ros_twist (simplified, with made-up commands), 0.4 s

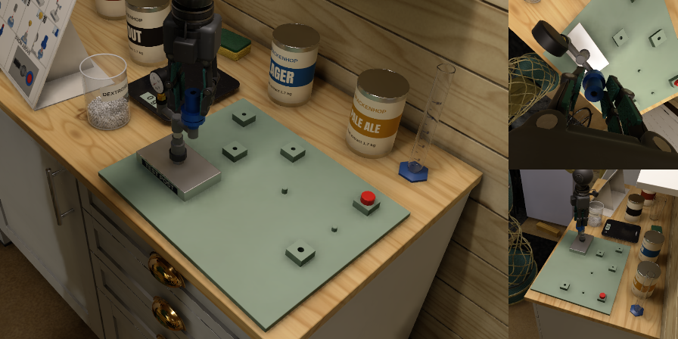R 737 -321 213, -1 0 -100, 45 -89 -1, 39. Camera 122 -903 827, 60 43 -68, 63 -77 6

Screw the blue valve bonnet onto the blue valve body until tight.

twist: {linear: {x: -0.002, y: -0.002, z: 0.006}, angular: {x: 0.01, y: -0.02, z: 1.61}}
gripper: {position: 0.039}
